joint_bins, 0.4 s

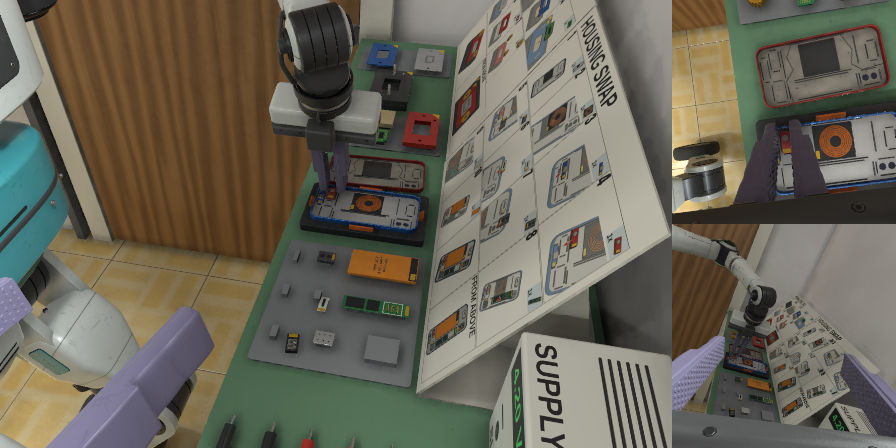R joints 15 48 19 115 -52 76 -59, 402 -205 303, 24 97 -7, 93 -21 29, 128. L joints 97 46 -103 109 -96 96 153, 432 276 35, 0 30 -95, 100 0 0, 13. Torso joints 282. Camera 564 -354 533, -15 73 -67, 98 20 0

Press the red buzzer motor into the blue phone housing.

130 129 127 128 128 128 129 255 131 124 126 120 131 127 124 26 126
